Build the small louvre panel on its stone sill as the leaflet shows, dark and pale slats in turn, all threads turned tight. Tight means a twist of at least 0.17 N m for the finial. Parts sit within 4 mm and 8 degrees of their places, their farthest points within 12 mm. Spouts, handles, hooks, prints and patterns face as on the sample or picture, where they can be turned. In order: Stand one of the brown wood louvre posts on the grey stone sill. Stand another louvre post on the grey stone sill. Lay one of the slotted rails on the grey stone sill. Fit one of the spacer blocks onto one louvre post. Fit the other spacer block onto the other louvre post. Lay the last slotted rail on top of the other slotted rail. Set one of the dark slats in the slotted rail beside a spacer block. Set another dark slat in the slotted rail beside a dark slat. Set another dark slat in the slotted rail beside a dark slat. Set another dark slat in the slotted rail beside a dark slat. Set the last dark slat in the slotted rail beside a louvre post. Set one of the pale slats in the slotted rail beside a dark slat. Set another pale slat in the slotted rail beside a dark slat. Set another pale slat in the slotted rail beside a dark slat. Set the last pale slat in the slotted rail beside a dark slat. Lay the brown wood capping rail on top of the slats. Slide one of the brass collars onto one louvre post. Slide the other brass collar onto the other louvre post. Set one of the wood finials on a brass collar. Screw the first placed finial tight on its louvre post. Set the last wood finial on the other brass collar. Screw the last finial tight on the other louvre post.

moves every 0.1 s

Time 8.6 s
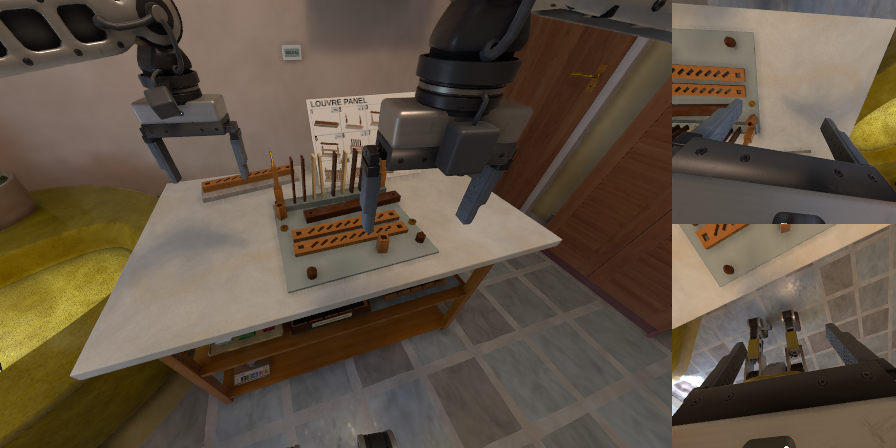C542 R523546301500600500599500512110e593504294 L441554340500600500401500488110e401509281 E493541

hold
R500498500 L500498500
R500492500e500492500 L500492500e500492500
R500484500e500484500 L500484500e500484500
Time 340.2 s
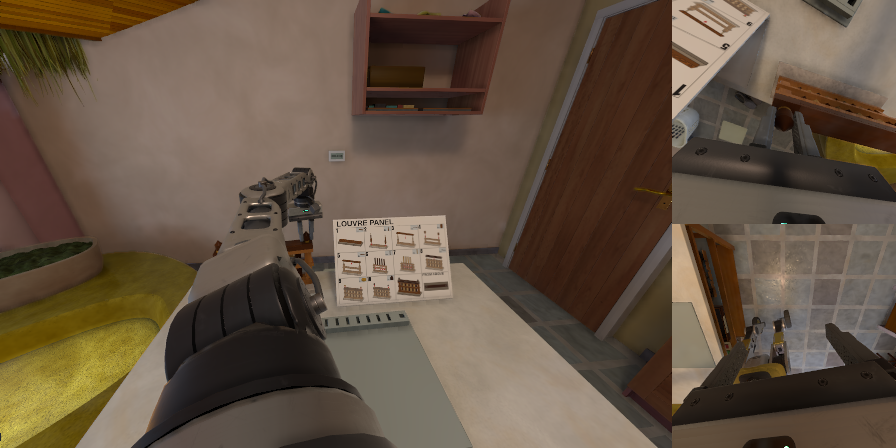C525 R583548198500600500533500406110e574516130 L472597424500600500405500469024e463541352 E571525

hold
L500500500500500500500
hold
L500499500500497500500
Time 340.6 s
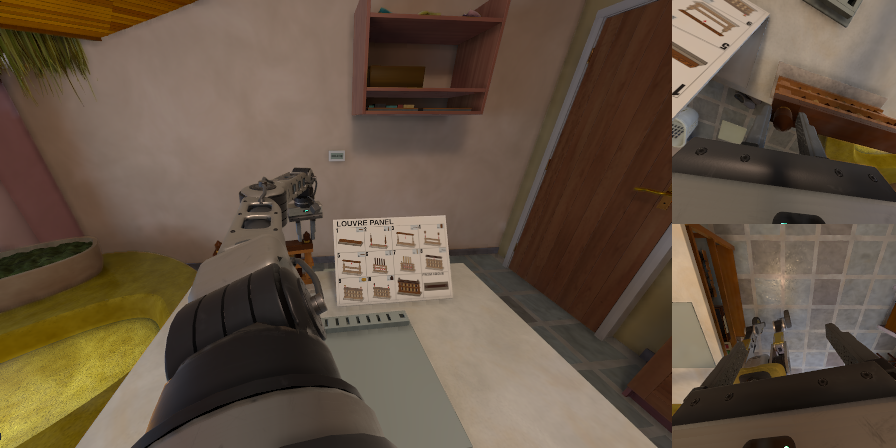C525 R583548198500600500533500406110e574516130 L472597424500600500405500469035e463540352 E571525

L500500501500481500500
L500500500500463500500
L500500500500451500500
L499500500500445500500
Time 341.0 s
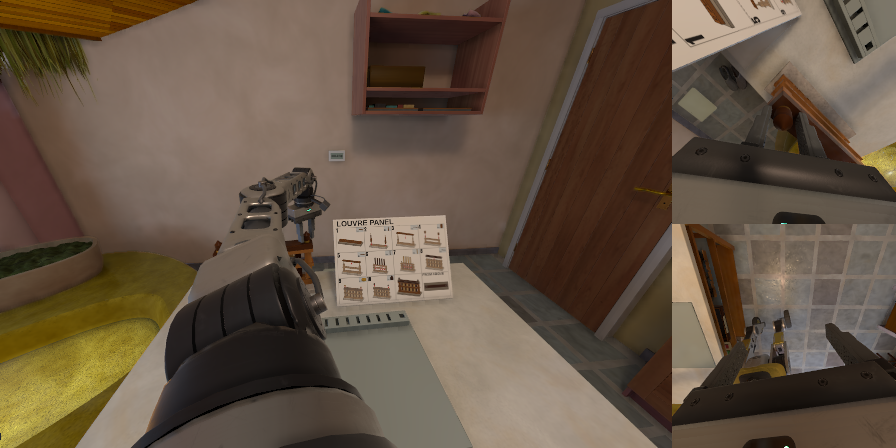C525 R583548198500600500533500406110e574516130 L472597424500600500436500423035e463541352 E571525

L500500500500443500500
L500500500500443500500
L501500500500443500500
L500500500500443500500
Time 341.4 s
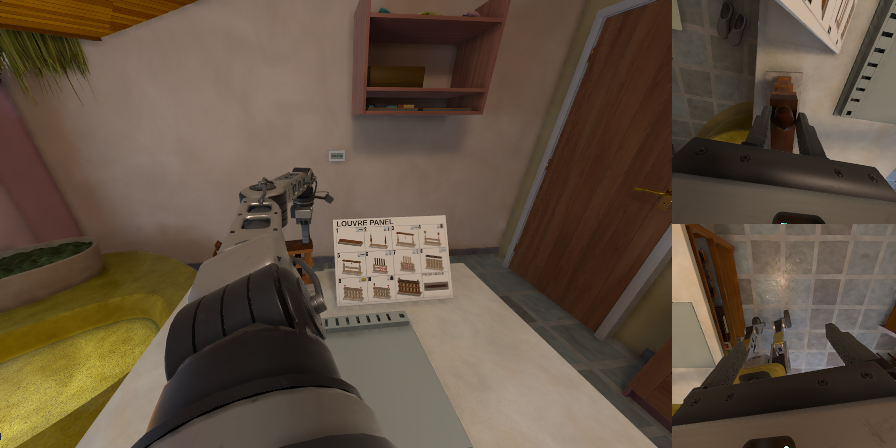C525 R583548198500600500533500406110e574516130 L472597424500600500515500401035e463541352 E571525

L500500500500443499500
L500500500500443500500
L500500500500444500500
L501500500500444500500
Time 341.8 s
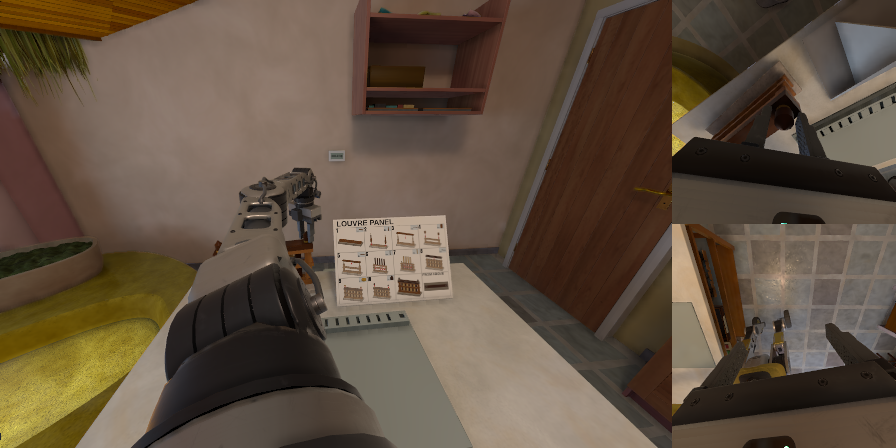C525 R583548198500600500533500406110e574516130 L472598424500600500583500445035e463540352 E571525

L500500501500443500500
L500500500500443500500
L500500500500443500500
L500500500500443500500
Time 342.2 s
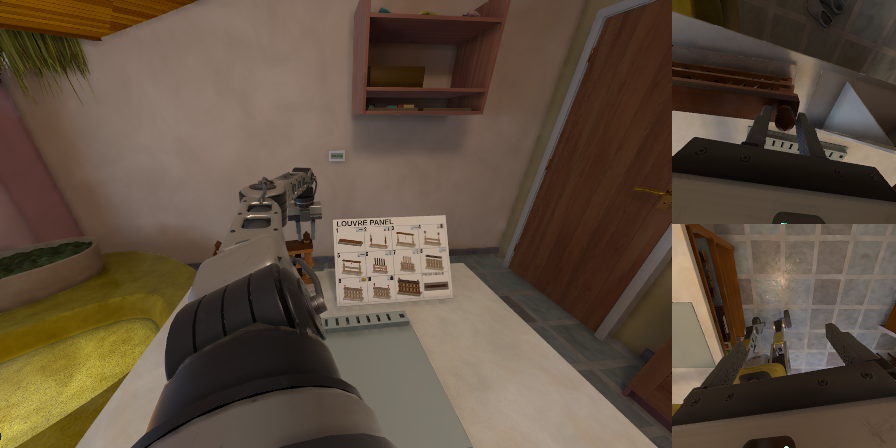C525 R583548198500600500533500406110e574516130 L472597424500600500599500515035e463540352 E571525

L500500500500443500500
L500500500500443500500
L500500500500443500500
L500500500500443500500
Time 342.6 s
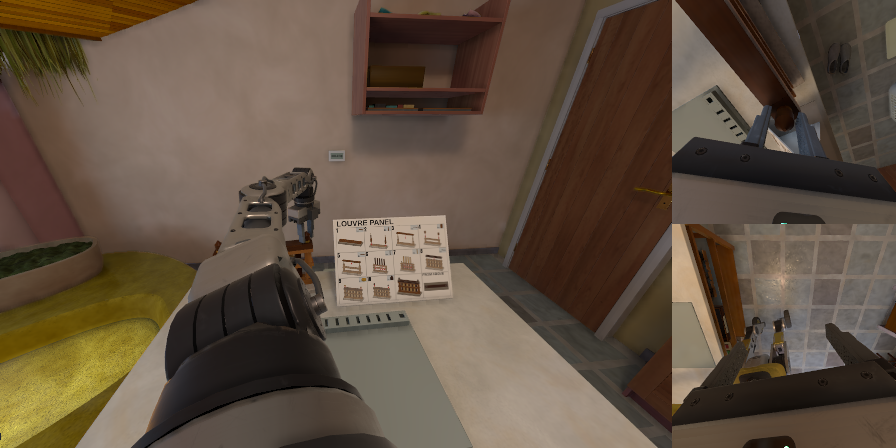C525 R583548198500600500533500406110e574516130 L472597424500600500555500584035e463540352 E571525

L500500500500443500500
L500500500500443499500
L500501500500443499500
L499500500499444500500
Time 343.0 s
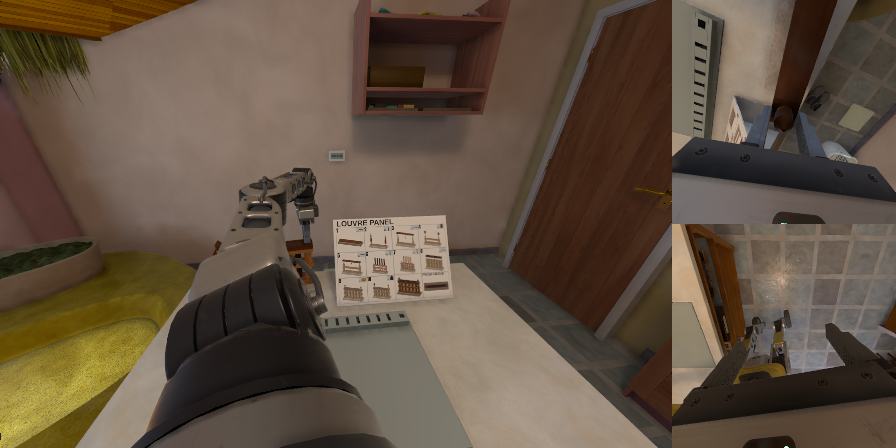C525 R583548198500600500533500406110e574516130 L472598424500600501465500594035e463540352 E571525

L500500500499448500500
L501500500500454500500
L500500500500472500500
L499500499500490500500
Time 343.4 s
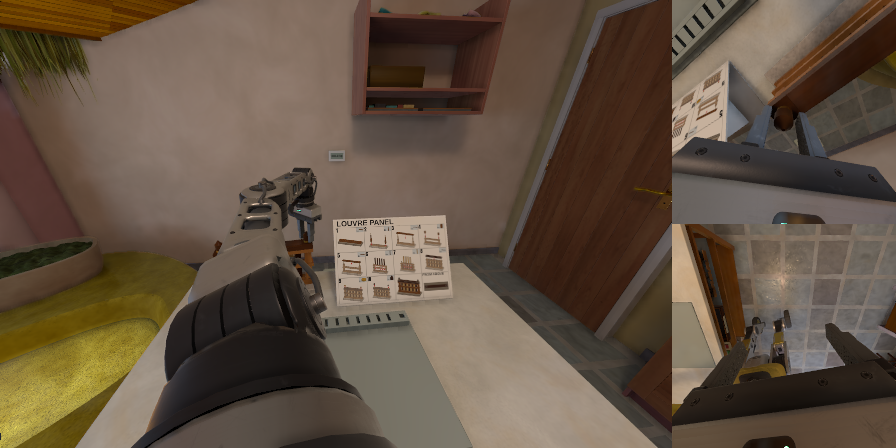C525 R583548198500600500533500406110e574516130 L472598424500600500422500562035e464541352 E571525

L499500499500498500500
L500500500500500500484
hold
hold
